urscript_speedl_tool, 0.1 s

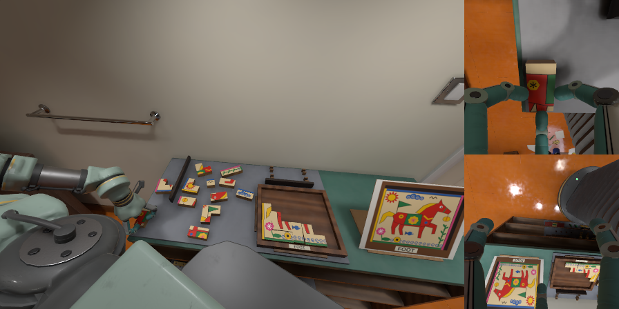R 454 320 -75, 0 100 0, -85 0 52, 142, tips 0 -82 147, 71 41 147, -71 41 147. L -348 625 306, 0 100 0, 91 0 41, 36, tips 0 27 134, 23 -15 133, -20 -12 132. Base. Camera 1419, 0 67 74, 100 0 0

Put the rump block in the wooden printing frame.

speedl(in_tool([0.000, 0.000, 0.000, 0.00, 0.00, 0.00]), a=5) # right
rq_move(0) # right
set_thumb([0.000, 0.000, 0.000]) # right
set_index([0.000, 0.000, 0.000]) # right
set_middle([0.000, 0.000, 0.000]) # right
speedl(in_tool([-0.002, 0.005, -0.086, 0.00, 0.00, 0.00]), a=5) # left
rq_move(217) # left
set_thumb([0.000, 0.000, 0.000]) # left
set_index([0.000, 0.000, 0.000]) # left
set_middle([0.000, 0.000, 0.000]) # left
set_base([0.000, 0.000, 0.00])
